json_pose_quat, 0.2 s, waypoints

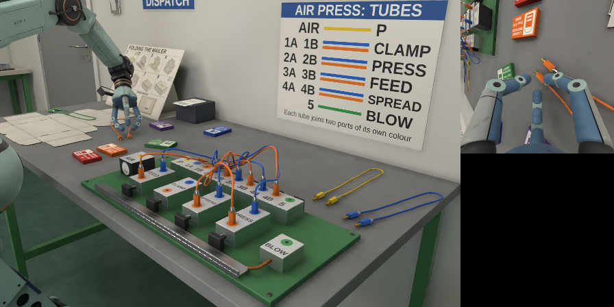R 492 -3 30, -47 -56 -69, 43 53 -73, 25, tips 0 -20 147, 18 10 146, -18 10 146. Base. Camera -435 -1025 406, 79 51 -34, 54 -84 0
{"arm": {"position": [0.492, -0.003, 0.030], "rotation": [0.137, -0.309, -0.864, 0.372], "gripper": 0.025, "thumb": [0.000, -0.020, 0.147], "index": [0.018, 0.010, 0.146], "middle": [-0.018, 0.010, 0.146]}, "base": [0.000, 0.000, 0.000]}

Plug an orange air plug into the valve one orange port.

{"arm": {"position": [0.491, -0.008, 0.006], "rotation": [0.134, -0.310, -0.866, 0.369], "gripper": 0.024, "index": [0.017, 0.009, 0.146]}}
